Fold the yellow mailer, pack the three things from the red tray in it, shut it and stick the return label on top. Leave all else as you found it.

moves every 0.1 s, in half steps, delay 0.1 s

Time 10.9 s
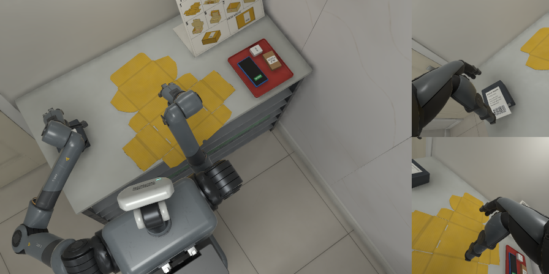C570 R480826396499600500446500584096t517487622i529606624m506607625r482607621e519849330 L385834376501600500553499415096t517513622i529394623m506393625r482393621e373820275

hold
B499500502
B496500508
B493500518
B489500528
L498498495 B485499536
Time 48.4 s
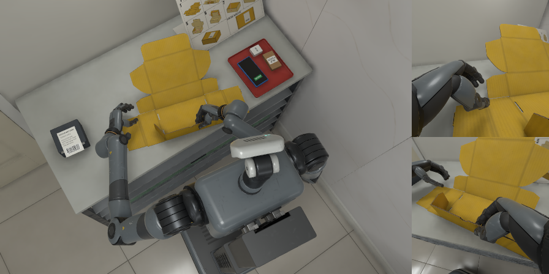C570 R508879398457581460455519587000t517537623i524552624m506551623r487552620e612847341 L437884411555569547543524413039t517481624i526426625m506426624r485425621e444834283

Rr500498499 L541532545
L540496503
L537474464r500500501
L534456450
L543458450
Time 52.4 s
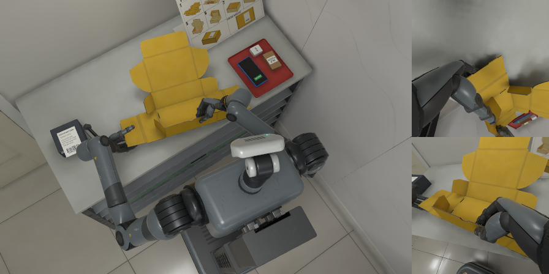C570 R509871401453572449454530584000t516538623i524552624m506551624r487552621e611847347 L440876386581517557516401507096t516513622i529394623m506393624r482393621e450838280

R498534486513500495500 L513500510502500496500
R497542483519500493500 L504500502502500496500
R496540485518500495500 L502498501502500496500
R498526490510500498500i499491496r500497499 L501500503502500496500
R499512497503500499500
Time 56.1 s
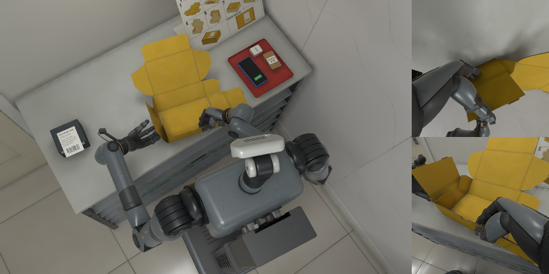C570 R512879395457582462448513585000t517538622i524553624m506552624r487551621e618845339 L459868390576478561479403491096t516513622i529394623m506392624r482391621e463845280

L502502501504500502500t500497501i500502501m500504500r500505501
R501508498495500497500 L503508504516502508500t500495501i500504501m500506500r501507501
R500510500491500496500 L506514507531504514500i500504501m500506500r501507501
R499510502491498496500 L507518510538504518500t500496501m500501500
R500508500490498498500 L506520511540504519500t500499501m500501501
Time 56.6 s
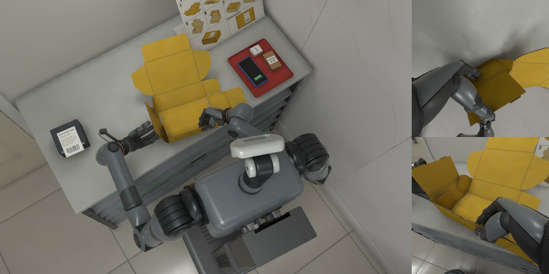C570 R512879395458582460449515585000t517538622i524553624m506552624r487551621e618845340 L460869391579476557484403480093t517509623i528400625m506398624r482397621e465845280

L506518511540504519500
L507516510537506520500t500495500i500498499m500504500r500503500
L506514511536506521500t500496500i500500499m500505500r500504500
L505512513536506523500i500499499m500505500r500504500
L502510514534508527500i500498498r500504500
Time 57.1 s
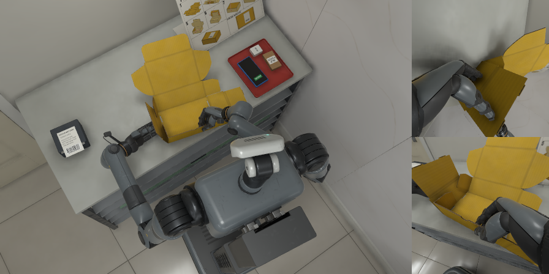C570 R512879395459581458448517584000t517538622i524553624m506552624r487551621e617845341 L461874393586473543500415448086t517506623i528404627m506402624r483401621e468847283

L500508513533508529500
L500508513533508529500t500498499
L499508513531508528500i500501499
L499510513530508530500t500489501i500504501m500503500
L500508513532508530500t500481501i499510501m500506500
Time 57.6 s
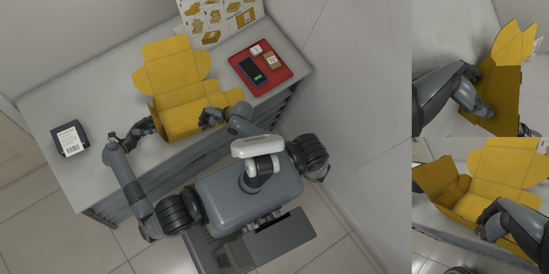C570 R512879395459581458448517584000t517538622i524553624m506552624r487551621e617845341 L461876396594486530515436424082t517502623i528403625m506405625r483407622e468847288

L500508513531508528500t500501500i500501500m500499500r500498499
L500506515529506527500m500498500
L497502525523498531500
L495500529514490526500i500497499m500499500
L496498518505492513500i500497499
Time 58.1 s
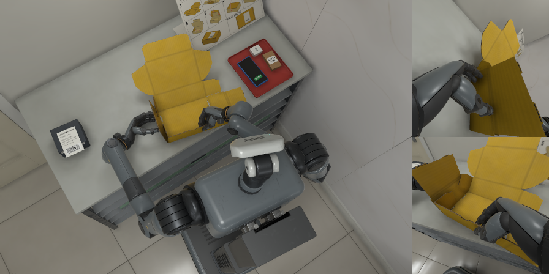C570 R512879395459581458448517584000t517538622i524553624m506552624r487551621e617845341 L461879400597506525526464410077t517500624i528407625m506406625r483405621e468847292

hold
Li500499500
R500500500500500500500 Li500501501
hold
hold
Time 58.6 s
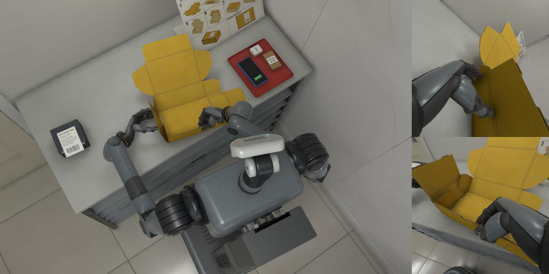C570 R512879395459581459449517584000t517538622i524553624m506552624r487551621e617845341 L460879402595511529531468410081t516502623i528404624m506405625r483405621e468847292

Li500501500
Lt501499500
hold
R499504497496498498500 L495500520499492511500i500501500
R499510497495498497500 L487500547500480524500
R499512497494498499500 L484498563500482524500
L484498568498496514500t501498501
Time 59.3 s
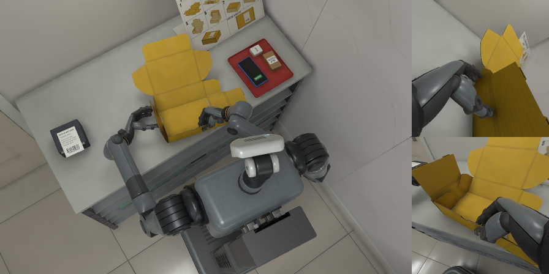C570 R512879395459581458448518584000t517538622i524553624m506552624r487551621e617845342 L458879406592519535539470413080t517502623i528406625m506405625r483405621e469847293

L483500569497506507500
L481500568497510505500t501497501
R500510496 L491502558498518504500
L503502541500530500500t500497500i500499500
L512502526502536496500i500499500
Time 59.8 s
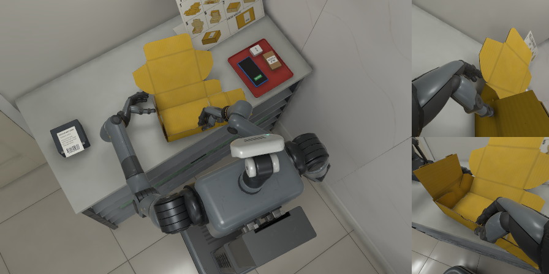C570 R511879396459580457448518583000t517538622i524553624m506552624r487551621e617845342 L454879423592526528535472411079t517502624i528406625m506405625r483405621e461841311

Rt502528486r500497499 L514502518501536494500
L516500503502532496500
L520496476504522500500
L525498452505514503500t501499500
L526496439507508503500t501500500
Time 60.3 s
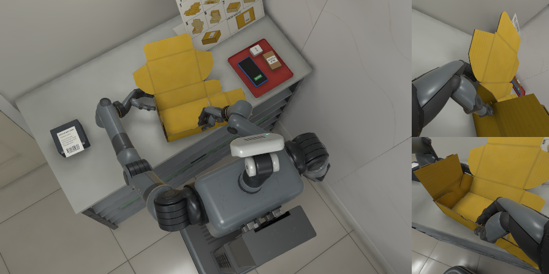C570 R511879396459580457448518583000t517538622i524553624m506552624r487550621e617845342 L459879424597523500506474404078t516499624i528405625m506405625r483405621e455829329

L527492438511504505500t501501500
L527490438515500505500
R501510498 L524490449516500503500t501502500
L513494473t501502500i500502500
Li500502500
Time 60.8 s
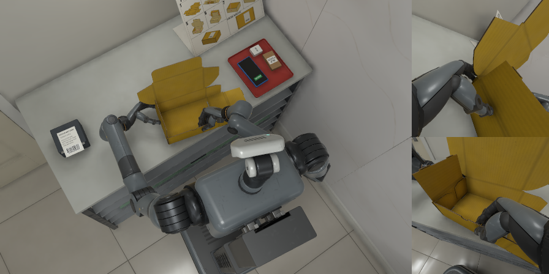C570 R512879395459580456448518583000t517538622i524553624m506552624r487550621e617845342 L465877408596527500504485401079t517500624i528404625m506405625r483405621e460842308

L502502501t501502500i500502500
L501502503500500500500
L499500502495498497500i500502500
L494496504479496488500
R501510498500500500500 L489492508467494480500
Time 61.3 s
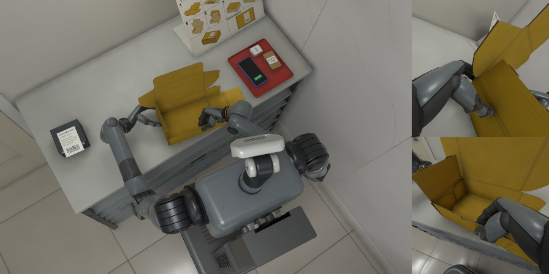C570 R512879395459580456447519583000t517538622i524552624m506551624r487550621e617845342 L466876407596526500504485401080t517502624i528405624m506405625r483405621e461842307

R501510498502500501500 L489490515464494477500
L495490515467490480500i500499501
L503492512474476490500t501499500i500499500r500501501
L513496506485466504500
L519498498500464515500t501498500
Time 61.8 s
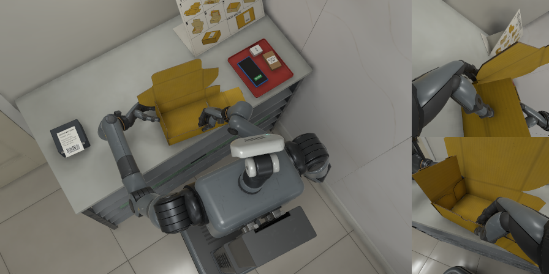C570 R512879395459580457447517583000t517538622i524552624m506551624r487550621e618845342 L464874410599511505509457410081t517503623i528405625m506405625r483404621e460842307

L522500495510466520500r500502500
L523506493520472523500t502497500
L522510490528480526500t500497500
L517516488534492527500t499497500r500503500e527508457
L510518489532500522500t497498500e509502471
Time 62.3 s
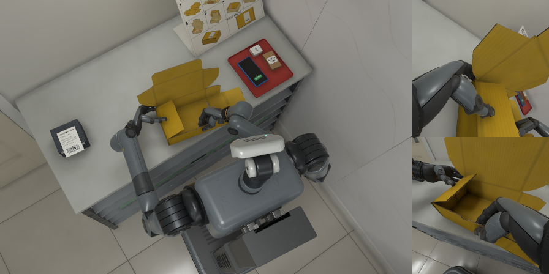C570 R512879395459580457447517583000t517538622i524552624m506551624r487550621e618845342 L468874409591525533539471413080t520501623i528406625m506405625r483404621e472848291

L503516493t495499500
R501510498 L504510497506500505500t492501500r500499500
L504510497t491502500
Lt490503500
Lt489504500i500500501
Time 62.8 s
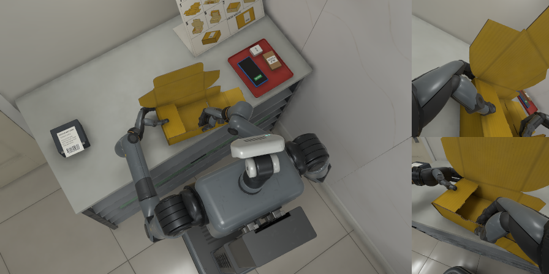C570 R512879395459580457447517583000t517538622i524552624m506551624r487550621e618845342 L469875408589528537541487410076t523498624i528405624m506405625r483406621e473848288

R501510498 Lt488505499
R502510496503500499500 L504508497t486505499
R502510496504500500500 L504506495t485506498i500501500
R503510495504500502500 L505506494t485506497
R503508495502500501500t501518493i500494498m500495498r500498499 L505508494t486506497i500501500
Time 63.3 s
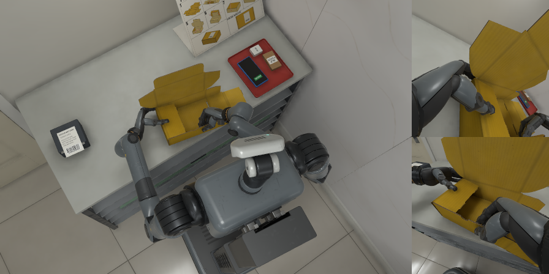C570 R512879395458581459447515584000t517538622i524553624m506551624r487550621e618845341 L469875408589527537541487410077t520499625i528405625m506405625r483405621e473848287

R502504496t500503499i500499500m500499500r500499500 Lt487506497
R501500498t500499500i500501500m500501500r500501500 L502510496t488506497i500501500
R500500500500500500500t500499500i500501500m500501500r500502500
Rt500499500i500502500m500502500r500503500
Rt500498500i500503500m500503500r500503500
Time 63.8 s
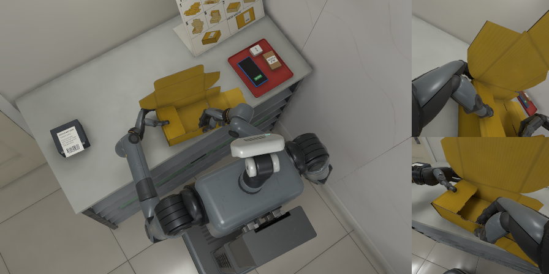C570 R512879394458582460447513584002t517535623i524554624m506553624r487551621e619844339 L469874408589528537542487410080t516502623i528406625m506405625r483405621e473848287

R504488506t500493500i501509500m500511500r499510500
R513456519504494500500t500485500i501514500m500514500r499515500 Lt490503498i500499499
R511438523510484498500t500483500i502517500m500518500r498518500
R489450508518470495500t500484500i502517500m500518500r498518500 Lt491502498
R468470494522460495500t500491500r499513500
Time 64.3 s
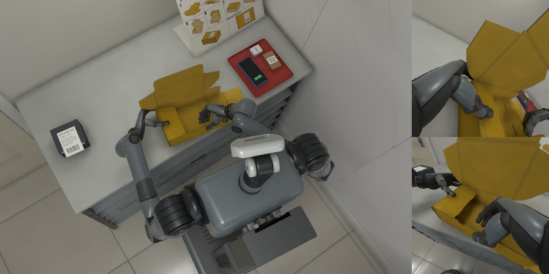C570 R514872397460583461443511581029t517522623i525568624m506567624r486567621e621843344 L469874408589528537542487410081t515503623i528406624m506405625r483405621e473848287

R458478487525458494500 Lt491501499
R456480486525458494500 Lt492501499
R456482486525456494500
R457482484525456494500 Li500500501
R457482484524456496500 Lt492501499
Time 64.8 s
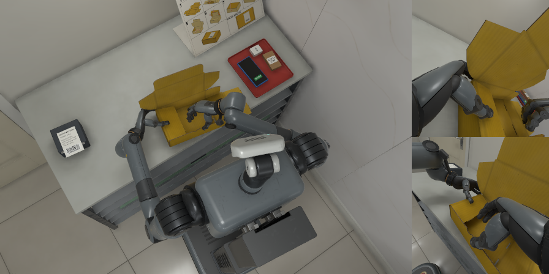C570 R505865394479593470416499555050t517513623i526579624m506580624r484579621e617841361 L469874408589528537542487410081t516503623i528405624m506405625r483405621e473848287

R457484484524456496500
R457486484525458494500 Lt493500499
R457490484525458494500
R455498483524456496500
R453504482524456496500 Lt493500500
